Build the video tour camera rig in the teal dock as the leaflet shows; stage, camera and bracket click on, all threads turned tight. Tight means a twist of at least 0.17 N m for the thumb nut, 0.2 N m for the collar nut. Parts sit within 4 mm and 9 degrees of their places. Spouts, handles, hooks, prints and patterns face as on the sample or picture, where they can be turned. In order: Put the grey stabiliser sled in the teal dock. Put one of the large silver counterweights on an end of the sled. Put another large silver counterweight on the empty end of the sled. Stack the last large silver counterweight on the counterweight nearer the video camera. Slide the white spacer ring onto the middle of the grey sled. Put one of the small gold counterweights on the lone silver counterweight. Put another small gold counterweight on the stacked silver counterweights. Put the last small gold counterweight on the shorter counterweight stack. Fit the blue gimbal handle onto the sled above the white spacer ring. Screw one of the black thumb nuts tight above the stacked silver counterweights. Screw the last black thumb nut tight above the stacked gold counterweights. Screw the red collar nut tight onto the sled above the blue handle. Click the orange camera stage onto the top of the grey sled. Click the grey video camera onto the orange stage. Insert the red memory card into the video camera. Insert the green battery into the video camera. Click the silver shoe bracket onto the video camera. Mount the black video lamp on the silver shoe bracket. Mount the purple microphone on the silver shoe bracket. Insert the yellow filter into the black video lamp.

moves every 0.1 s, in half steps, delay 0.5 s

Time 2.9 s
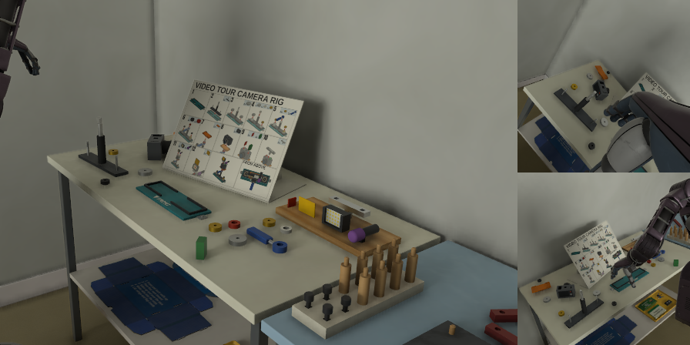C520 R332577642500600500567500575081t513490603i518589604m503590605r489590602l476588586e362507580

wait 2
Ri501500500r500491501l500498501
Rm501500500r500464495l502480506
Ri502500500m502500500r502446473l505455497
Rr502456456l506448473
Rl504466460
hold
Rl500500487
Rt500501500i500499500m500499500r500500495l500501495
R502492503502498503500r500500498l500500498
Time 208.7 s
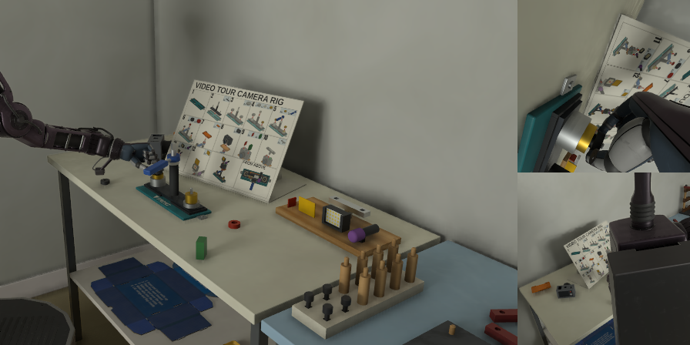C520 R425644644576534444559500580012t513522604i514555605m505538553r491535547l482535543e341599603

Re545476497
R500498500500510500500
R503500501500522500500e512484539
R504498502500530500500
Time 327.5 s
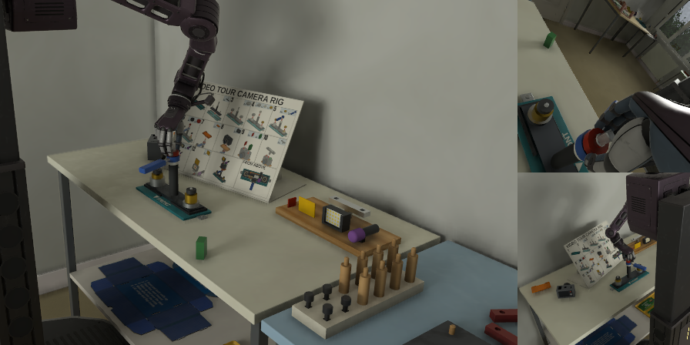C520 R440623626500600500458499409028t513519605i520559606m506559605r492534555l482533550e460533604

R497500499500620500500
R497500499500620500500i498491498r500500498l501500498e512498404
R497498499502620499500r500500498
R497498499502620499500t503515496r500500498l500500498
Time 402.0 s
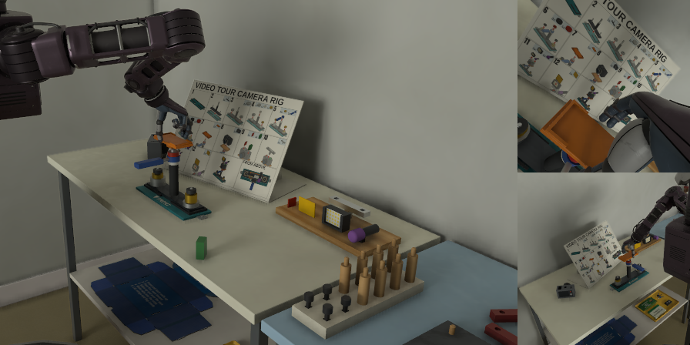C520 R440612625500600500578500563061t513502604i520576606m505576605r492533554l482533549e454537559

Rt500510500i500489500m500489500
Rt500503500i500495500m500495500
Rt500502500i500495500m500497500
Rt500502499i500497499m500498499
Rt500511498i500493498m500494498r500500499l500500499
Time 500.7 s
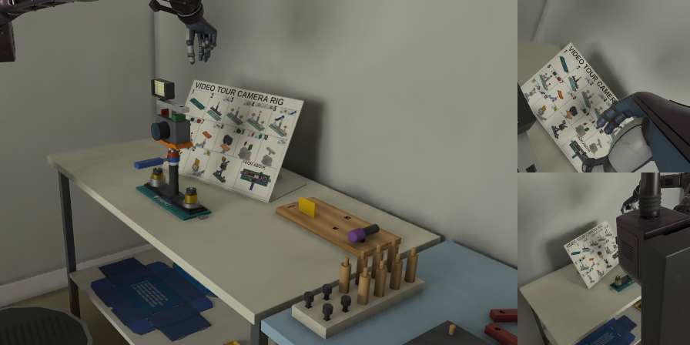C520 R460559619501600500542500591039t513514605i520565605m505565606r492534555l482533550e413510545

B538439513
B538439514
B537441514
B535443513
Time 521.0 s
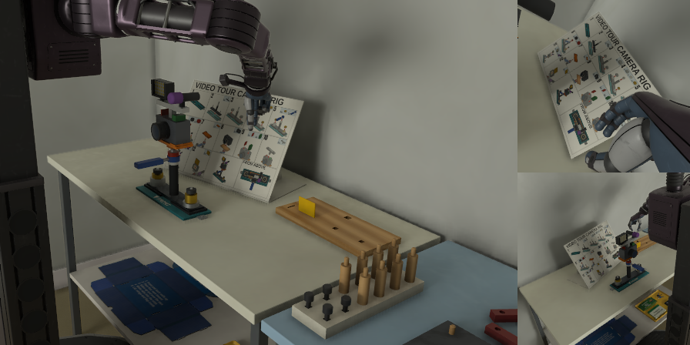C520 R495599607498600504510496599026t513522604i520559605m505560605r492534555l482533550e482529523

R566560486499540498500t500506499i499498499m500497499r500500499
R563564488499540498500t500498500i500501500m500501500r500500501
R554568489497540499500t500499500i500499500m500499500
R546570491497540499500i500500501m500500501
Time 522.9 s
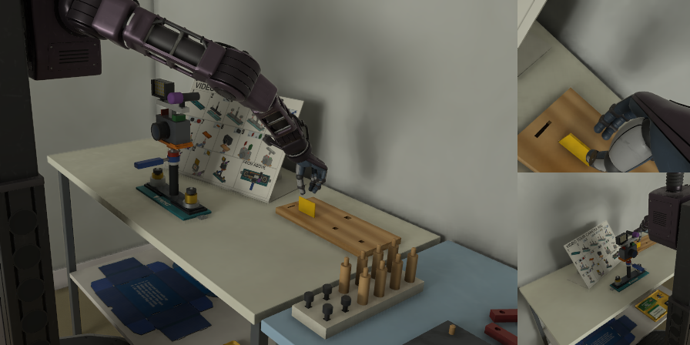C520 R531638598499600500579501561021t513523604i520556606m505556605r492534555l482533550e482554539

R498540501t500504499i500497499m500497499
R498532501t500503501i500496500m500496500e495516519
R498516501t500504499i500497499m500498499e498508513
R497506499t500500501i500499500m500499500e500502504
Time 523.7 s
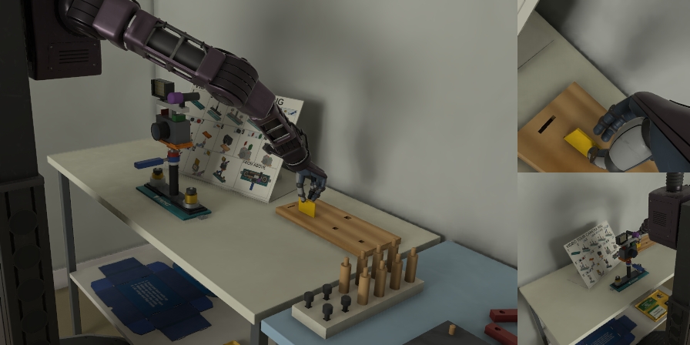C520 R531645599500600500580501560014t513526604i520553605m505553605r492534555l482533550e481558543

Rt500506500i500493500m500494500
Rt500505500i500494500m500494500
Rt500503499i500496499m500498499
Rt500508497i499497498m500498498
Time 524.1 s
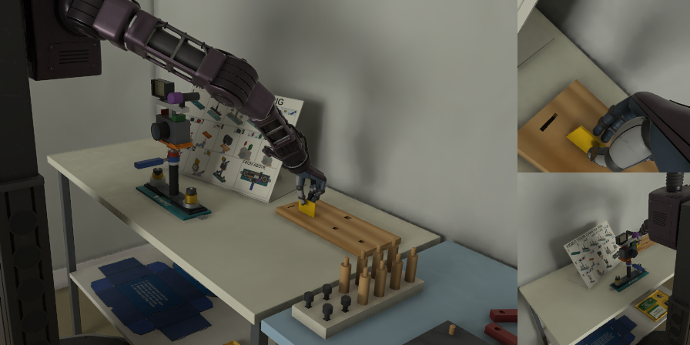C520 R531646598500600500580501560012t513527605i520551605m505551605r492534555l482533550e481559543

Rt501515494i499495497m500496496r500500498l501500498
Rt502519492i499495497m500494497
Ri499495496r500500497
R498496501t502519492i498492496m499493497l501500498
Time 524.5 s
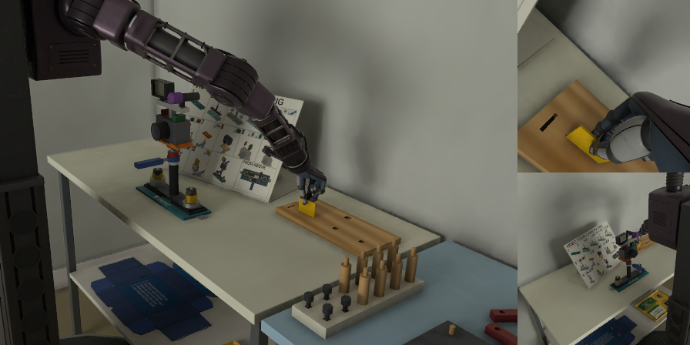C520 R531645599500600500580501560000t513532605i520545606m505545606r492534555l482533550e481559543

R498494501m499492497r500500498
R498490501t502518493r500500498l500500498
R497488499
R498484501m499492496r500500498l500500498
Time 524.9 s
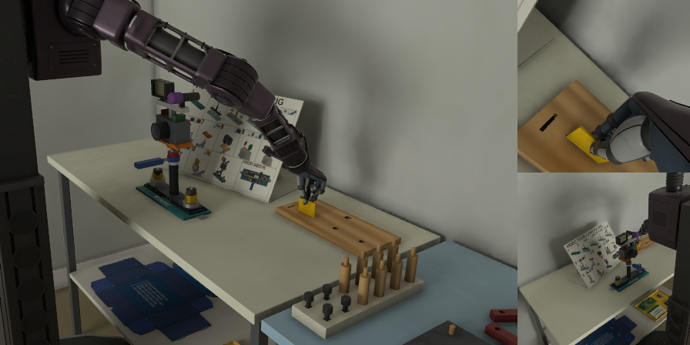C520 R531646599500600500580501560000t513533605i520543606m506544604r492534554l482533548e481559543

R498484501
R496474500r500500498l500501498
R497458499
R498434501
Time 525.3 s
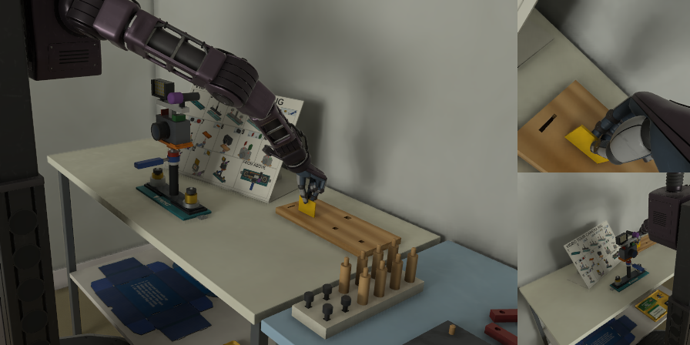C520 R531645599500600499580501560000t513534604i520545606m506545605r492534551l483533546e482558543

R498408501r500501499l500501499
R497392499
R497384499e506432459
R497384502
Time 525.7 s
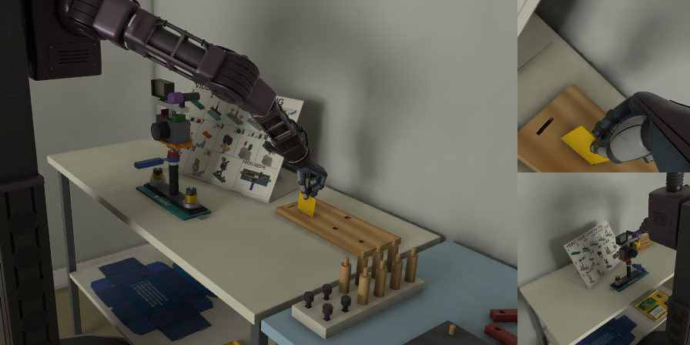C520 R531642599500600499580501560000t513534605i520545606m506545605r492533549l482533544e482556541

R497384502m498491495r499501499
R497384502500500500500
R498386501
R498386501
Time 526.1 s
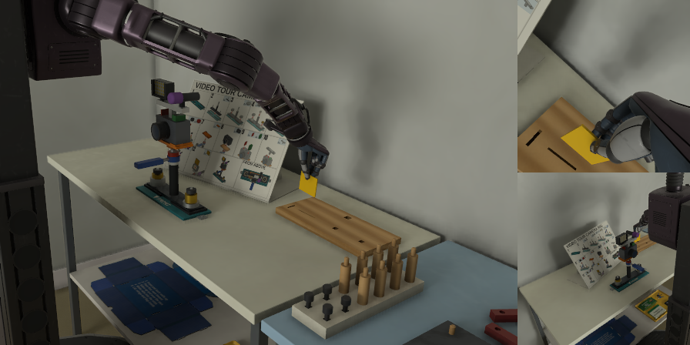C520 R531625599500600500580500560000t513534605i520545606m506545605r492534548l482535543e484547534

R498382501
R498384501e497458488
R498384501e495458491
R498392501e498464497
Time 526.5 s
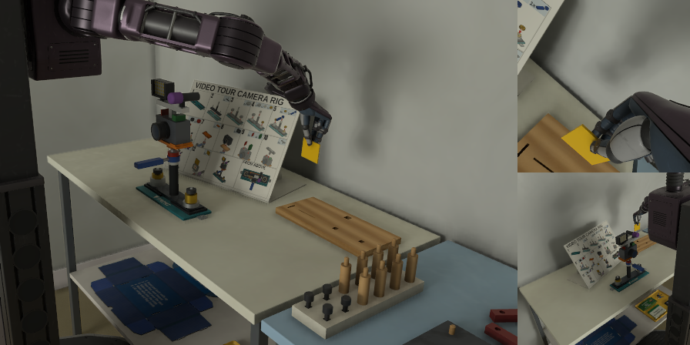C520 R531603599500600500580500560000t513534605i520545606m506544605r491535547l482535543e484536528

R497400502e498466501
R498424501
R498460501
R498488501
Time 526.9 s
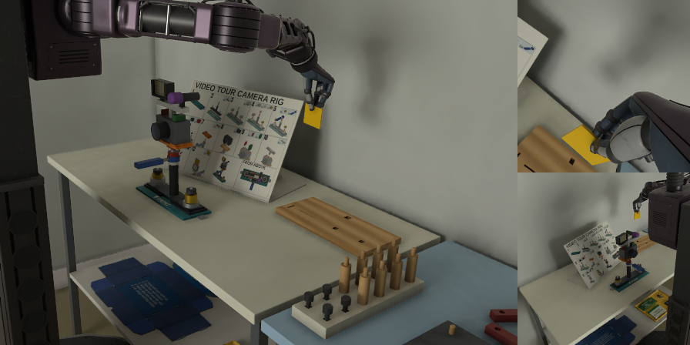C520 R531580598500600500580500561000t513534605i520545606m505544605r491535547l482535543e483528524

hold
hold
hold
hold
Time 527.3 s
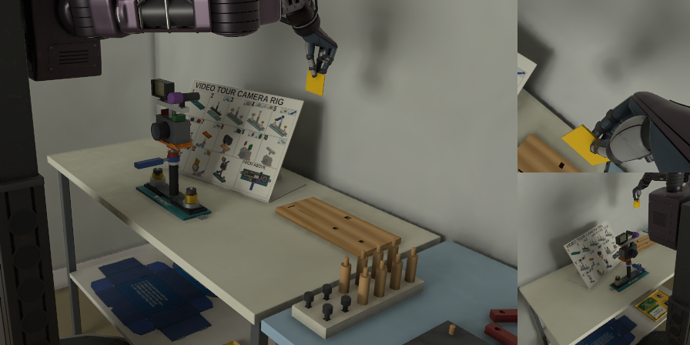C520 R531561599500600500580500561000t513534605i520545606m505544605r491535547l482535543e482521524

hold
R496500500
hold
Rt503518493r500501500
R498500501
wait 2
B496504500
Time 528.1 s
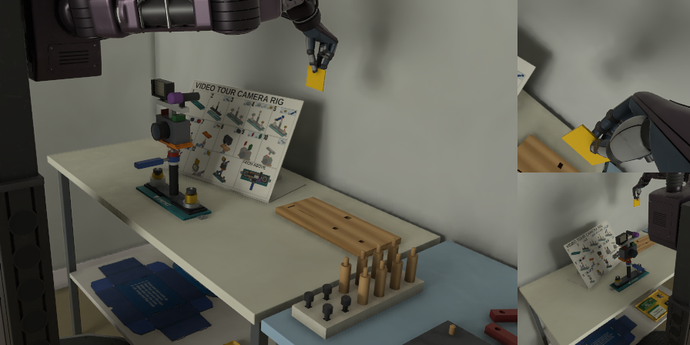C520 R531559599500600500580500561000t513534605i520545606m505544605r491535547l482535543e482521524

B489512500
B482522500
B475530499
B469537499
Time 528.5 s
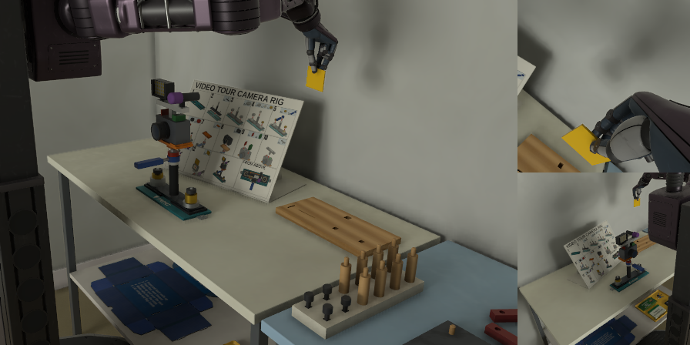C520 R531560599500600500580500561000t513534605i520545606m505544605r491536547l482535543e482521524

B463543499
B460547499
B458549499
B458550499
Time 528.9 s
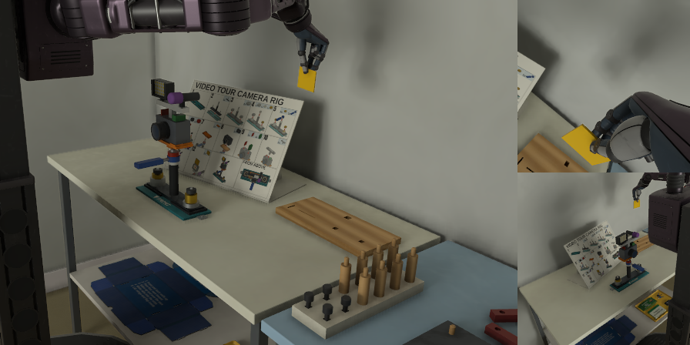C520 R523560600500600500580500561000t513534605i520545606m505544605r491536547l482535543e476521525

B458549499
B461546499
B465542499
B469536499
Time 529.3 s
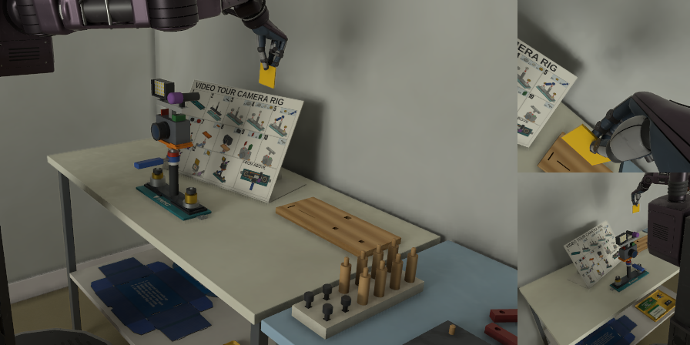C520 R498559605500600500580500560000t513534605i520545606m505544605r491536547l482535543e453521530

B475529500
B482521500
B489513500
hold
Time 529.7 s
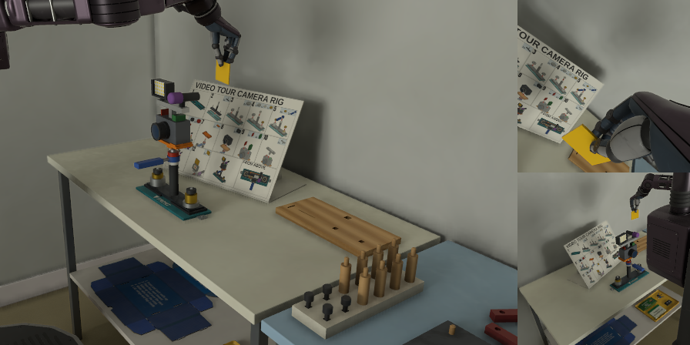C520 R471559610500600500580500560000t513534605i520545606m505544605r491536547l482535543e426521536

hold
hold
hold
hold
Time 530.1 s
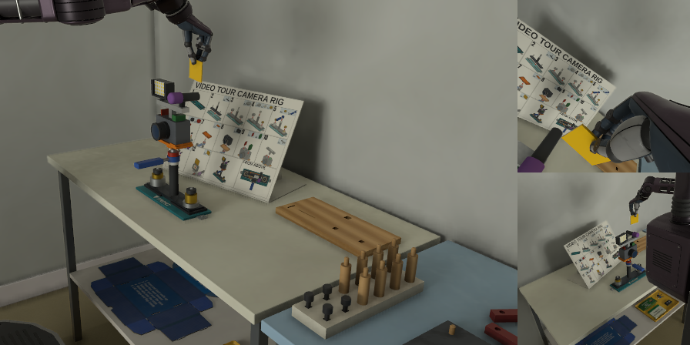C520 R456559613500600500580500560000t513534605i520545606m505544605r491536547l482535543e408521539

hold
hold
hold
R487482510
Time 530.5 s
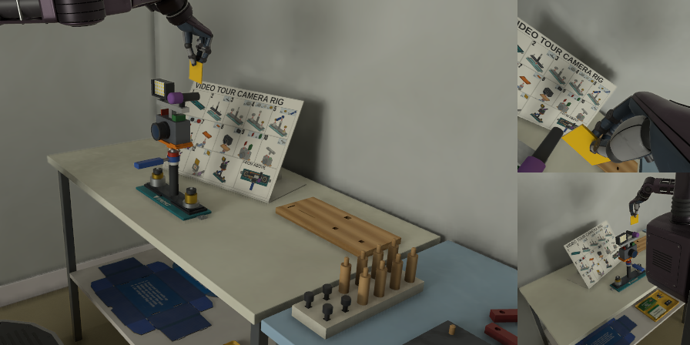C520 R457560613500600500580500560000t513534605i520545606m505544605r491536547l482535543e407521539

R471468522
R442474544498500501500
R419496563
R406512573498498504500
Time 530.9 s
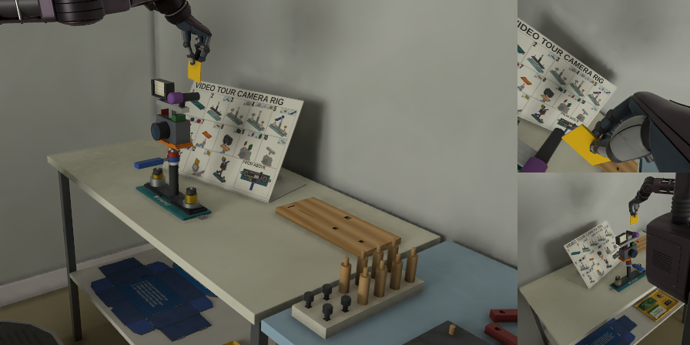C520 R456559614500600500580500560000t513534605i520545606m505544605r491536547l482535543e407521539

R407520570t503519492m499492496e513492546
R425526557
R445530540499500503500
R470522520
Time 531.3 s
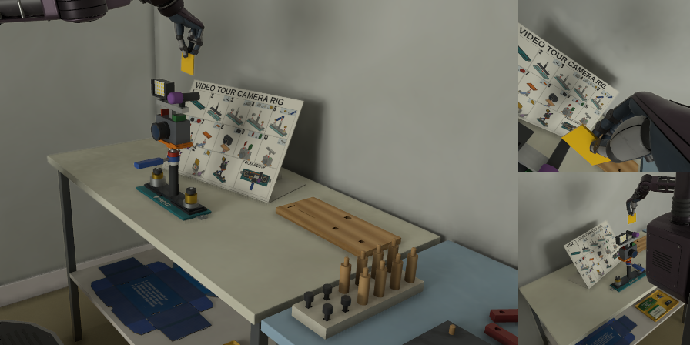C520 R449556619500600499580501560000t513534605i520545606m505544605r491536547l482535543e408519541

hold
hold
hold
R496500500500492496500
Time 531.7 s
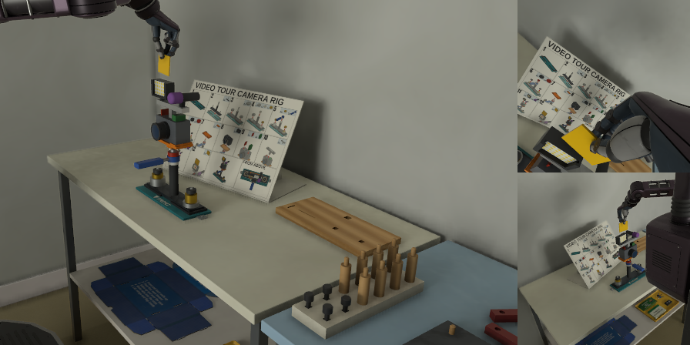C520 R433560632498600498580502560000t513534605i520545606m505544605r491536547l482535543e410518549

R495502499499486491500
R495502496500482488500
R495500496500484488500
hold
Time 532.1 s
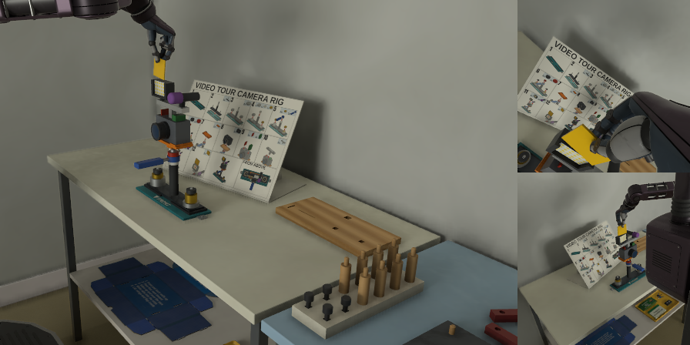C520 R431562633497600498580504560000t513534605i520545606m505544605r491536547l482535543e411519552

hold
R497500502500498500500
hold
hold
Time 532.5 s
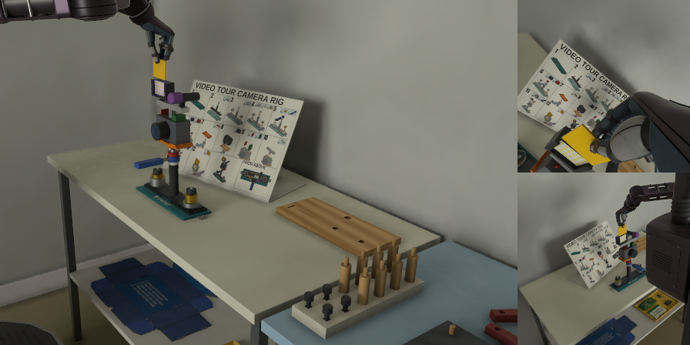C520 R431563633503600498574499567000t513534605i520545606m505544605r491536547l482535543e411520550

hold
R498504501
R498510501500502500500
R498514501
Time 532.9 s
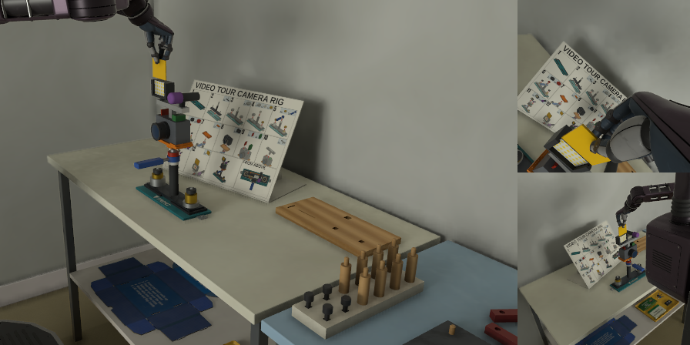C520 R431563633505600498572498570000t513534605i520545606m505544605r491536547l482535543e411520549

R497512502
hold
hold
hold
R498512501499502498500t504528485i496487494m499487492
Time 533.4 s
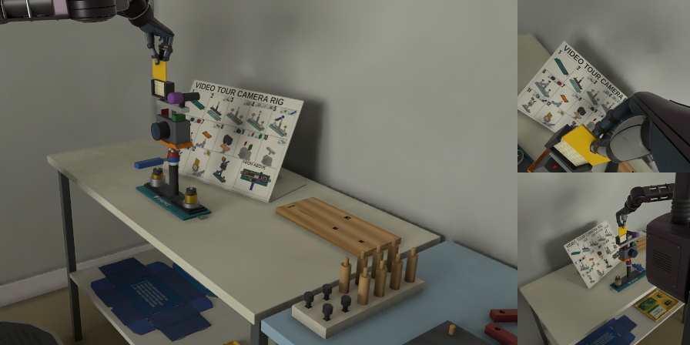C520 R431564633505600498572498569000t513534605i520545606m505544605r491536547l482535543e411520549

R498522501499506498500t506537476i495481491m498482489
R497530502500508500500t506538475i495480490m498482488
R498532501500508500500
R498534501500508500500
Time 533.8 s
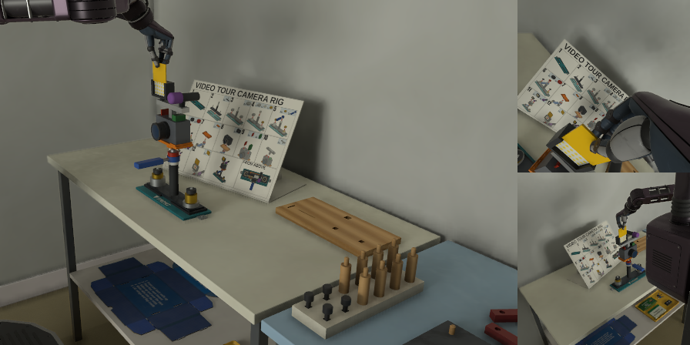C520 R431565633505600498572498569000t513534605i520545606m505544605r491536547l482535543e411521549

R498532501500508500500
R498528501500506500500
R498524501
R498516501
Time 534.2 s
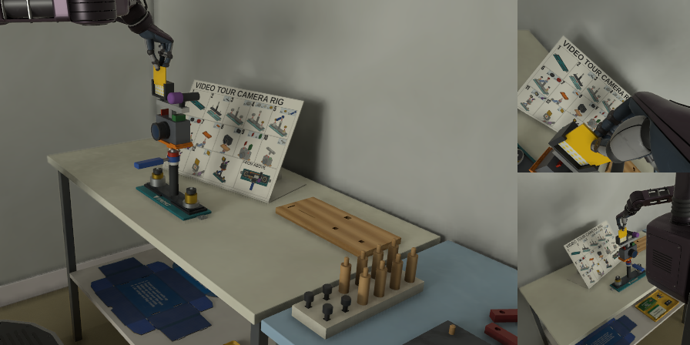C520 R431568633506600498574497567000t513536604i519545606m506544605r491536547l482535543e411522550

hold
hold
hold
R500512500
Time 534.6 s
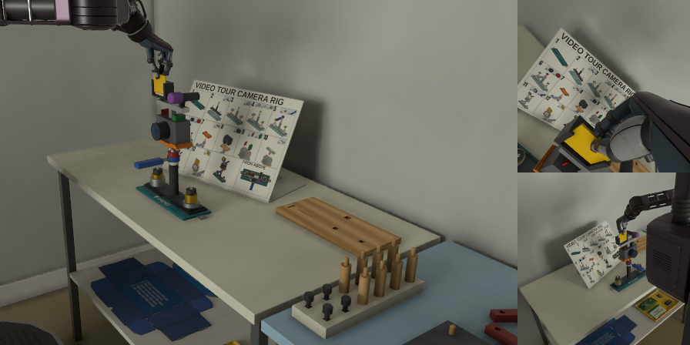C520 R431573633506600498577497563000t513535604i520544606m506544605r491536547l482535543e411525551

hold
R499514498
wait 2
R500510500t505532481i496485492m498485491
R500506500t504528485i496487494m498487493
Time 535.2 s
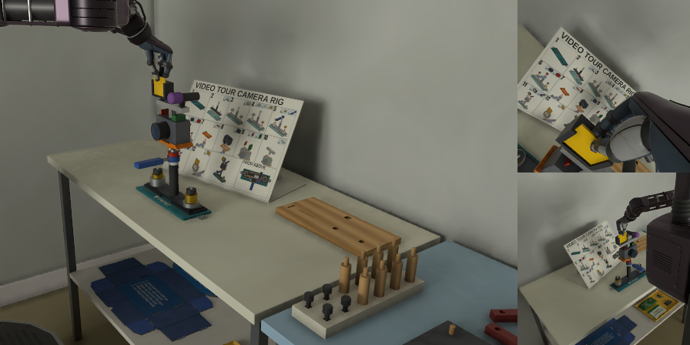C520 R431574633506600498577496563000t513535604i520544606m506544605r491536547l482535543e411525551

R500502500t503524488i497489495m498489494e499488503
R500498500t503522490i499490496m499490495e500492500
Rt503520491i501491497m500491495e500496500
R500498500t503519492i500491497
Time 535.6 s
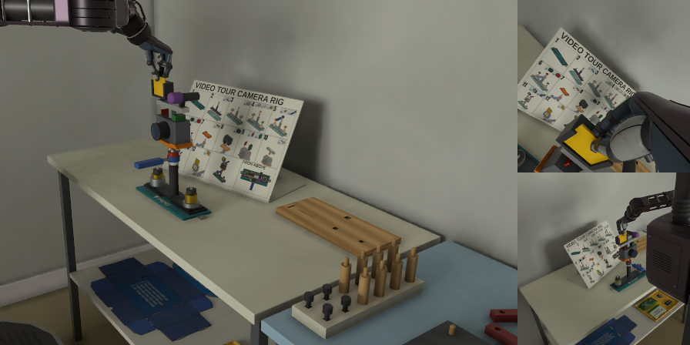C520 R430574633506600499577496563000t513535604i520544606m506544605r491536547l482535543e411526551

Rt502518493m500491496
Rt501517493m499492496
Rt501517493i498491497
Rt501513495i499493498m499494497
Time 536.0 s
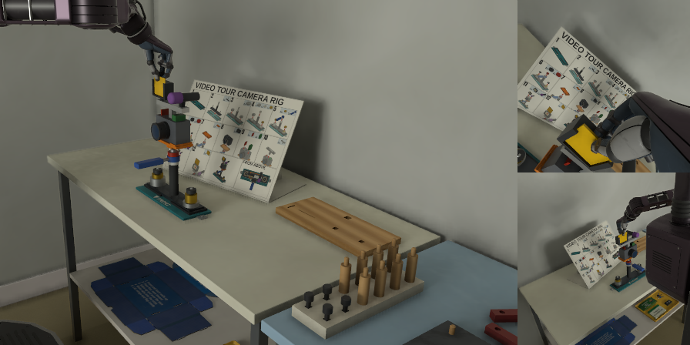C520 R431574633505600498577497563000t513535604i518545606m504545605r491536547l482535543e411524551

Rt500505498i499497499m500497499
Rt500499500i500501500m501501500
Rt500497500i500504500m500503500
Rt500496500i500506500m500505500
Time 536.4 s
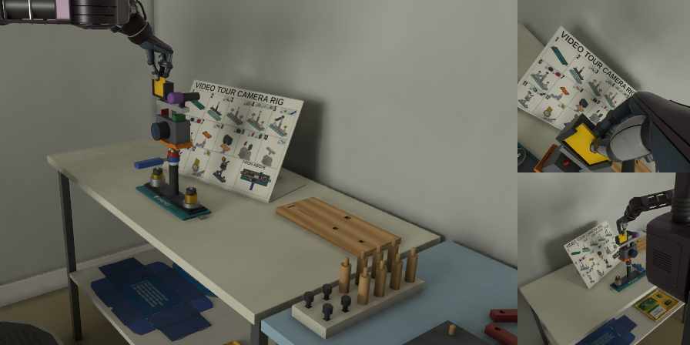C520 R431574633505600498578497563000t513535605i520545606m506545606r491536547l482535543e411524551

Rt499488499i499513499m500512499r500499503l500498502
Rt499490499i499509499m499509499l500498505
Rt499493500m499506500r500498504
Rt500498500i500501500r500499504l501500502
Ri501499500r500499504l501500501
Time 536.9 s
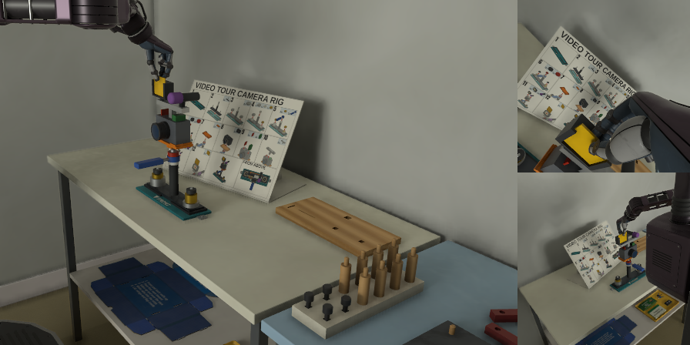C520 R431574633505600498578497563003t514532605i520547606m507547606r491536547l482535543e411524551

Rr500500504l501500501
R497486499i500499500r500500502l500500502
R497472499r500500501
R497462502
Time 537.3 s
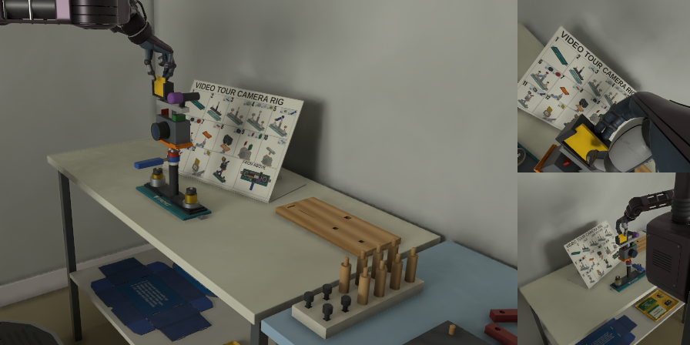C520 R431574633505600498578497563022t513522604i519557605m506556605r491534551l482533547e411524551

R497462502l500500501
R497474502
R498488501
hold
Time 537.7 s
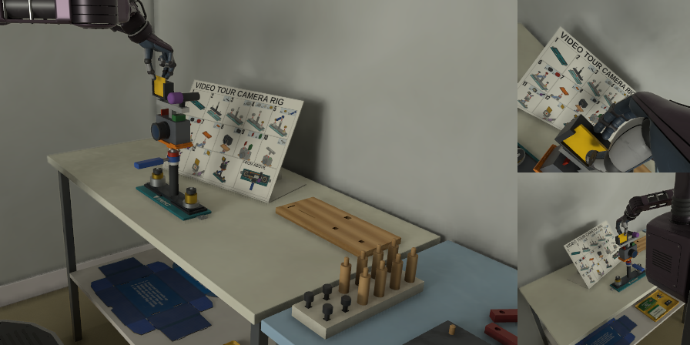C520 R431573633505600498578497563022t513522604i520556605m506556605r492534555l482533549e411524551

hold
hold
R493482500
R486466497
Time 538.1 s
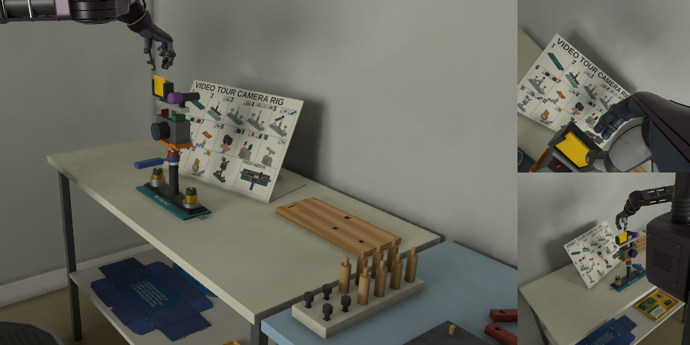C520 R431567633505600498578497563022t513522604i520556605m506556605r492534555l482533550e411521551

R462458488e492466491
R438460482e488452484
R428466478e486452485
R438476482e488462488
R461488489498500501500
